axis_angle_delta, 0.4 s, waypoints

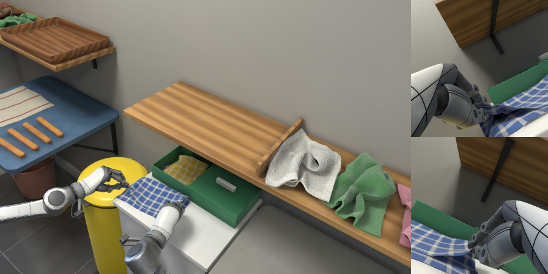R 665 -52 776, 72 32 -62, 63 8 77, 0, tips 18 44 133, 27 52 135, 6 47 133, -12 47 60. L 616 171 776, 77 -18 -62, -63 -4 -77, 0, tips 17 -44 135, 28 -53 135, 7 -50 134, -11 -47 60. Base. Camera 162 -572 1637, 62 51 -60, 67 -74 7

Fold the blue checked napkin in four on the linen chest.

right position: -0.9 -0.3 -0.3; rotation: -0.02 -0.98 -0.20 0.6; thumb: 0.2 1.9 -0.7; index: -0.4 -1.0 -0.4; middle: 0.0 -0.6 -0.3; ring: 0.0 0.0 0.0
left position: -0.8 -0.3 -0.3; rotation: 0.00 -1.00 0.08 0.4; thumb: 0.3 -2.4 -1.0; index: -0.5 1.3 -0.5; middle: -0.2 0.9 -0.5; ring: 0.0 0.0 0.0
